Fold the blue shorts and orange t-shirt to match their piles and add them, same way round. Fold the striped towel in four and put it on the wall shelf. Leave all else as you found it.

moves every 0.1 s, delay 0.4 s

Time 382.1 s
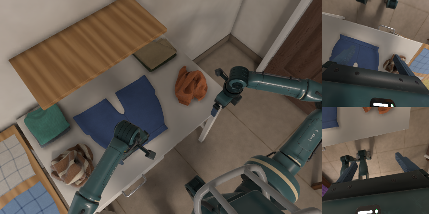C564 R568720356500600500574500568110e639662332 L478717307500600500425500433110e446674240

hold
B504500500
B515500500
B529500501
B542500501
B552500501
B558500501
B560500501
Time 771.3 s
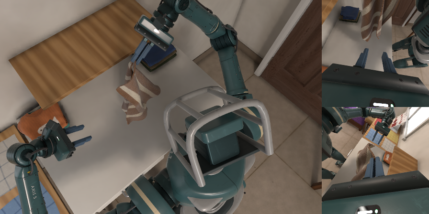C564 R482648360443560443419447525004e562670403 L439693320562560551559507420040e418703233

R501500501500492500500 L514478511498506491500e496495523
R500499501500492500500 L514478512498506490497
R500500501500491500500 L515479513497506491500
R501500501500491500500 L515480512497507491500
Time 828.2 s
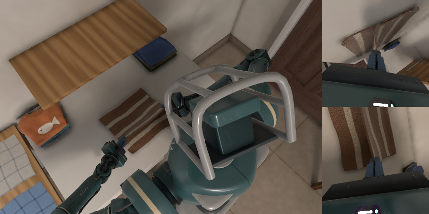C564 R509762371432570519450436558003e607700398 L463760333529552581450436558003e419688234

R511511491497500498500 L510510490496499499500
R508508493498500498500 L507507493
R504504496
R501501499 L500501498499500500500
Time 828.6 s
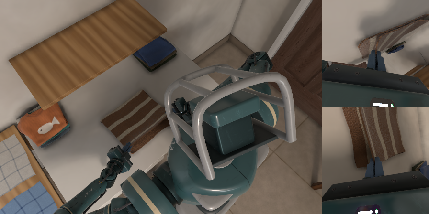C564 R514768366435574515448441562003e609702397 L468766328529556577448441562003e419689236

hold
L500500500
hold
R501500500499500500510 L500500500500500500510
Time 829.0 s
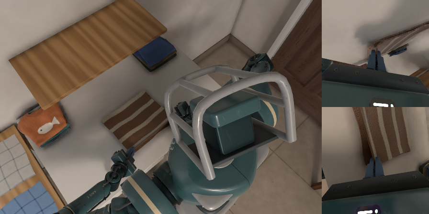C564 R516771364436576514447444563003e609703396 L471769325528558576447443563003e419690237

R501499499 L500499499
R501498498500500500517 L501498499500500499523
R501497498 L502497498
R501497497 L502498498
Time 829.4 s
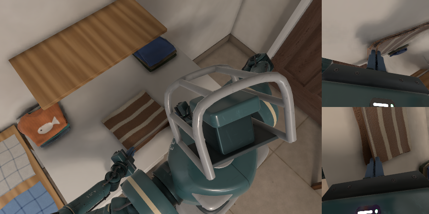C564 R516771364436576514447444563004e609703396 L471769325529559576447444564003e419690237

L501499499
R501500500
hold
hold
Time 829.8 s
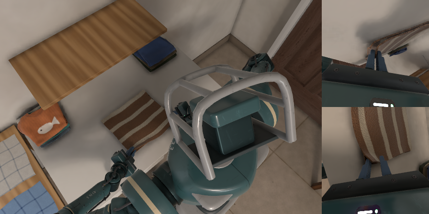C564 R517770363436576513447444563026e610703396 L471768324529558576447444563015e419689236

hold
hold
hold
R500501501
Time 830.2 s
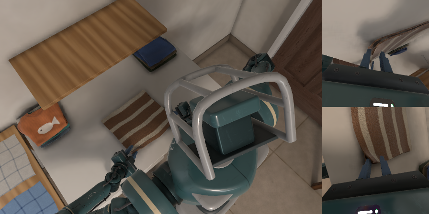C564 R517770363436576513447444563026e610702396 L472768324529558576447444563026e419689236

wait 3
R502498501496500498500 L500498496
R504496502493500495503 L499496492500499500504
R506494502490501492500 L499493489499499501500
R508493501487502490500 L498492488499500501506e504492485
R507492501486502490500 L497492489498500502500e503490485
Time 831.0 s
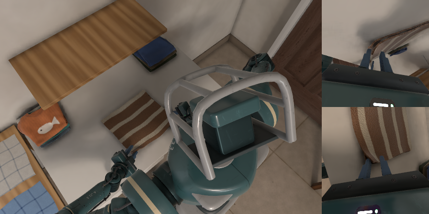C564 R517770363437576513446445564026e610701396 L472768324529558576447444563026e419689235

R506492500486503490504 L497493490498500502500e502490490
R505493500488504490500 L497492494498500502500e500489495
R504493500490505491500 L497493496497501503503e499489498
R503493499492505492500 L498493497497501503500e498489501
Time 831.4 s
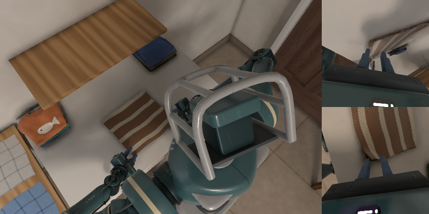C564 R520767364446584501442463573029e611694399 L471765319528560575447444564032e421685229

R502494499494506493503 L498493498497501503500e498490504
R500495500496508493500 L498493501496501505500e495488509
R498495499497510494500 L498493504496502506503e495490515
R495494498498511494500 L497493509495504508500e492488520
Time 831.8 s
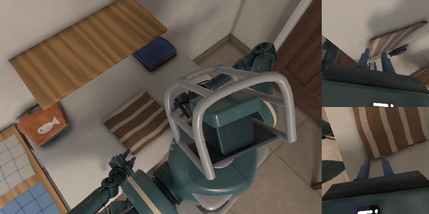C564 R522764364458590489444483581033e609690401 L469762317526564573450444566035e420680228

R494494497498512494503e480501506 L495493512495505510500
R491495496498514494500e477502507 L494493516495507511500
R489495495499515494500e475508505 L493494519494508512500e493477544
R487495494499515494500e473510504 L492494522494509514500e495476547
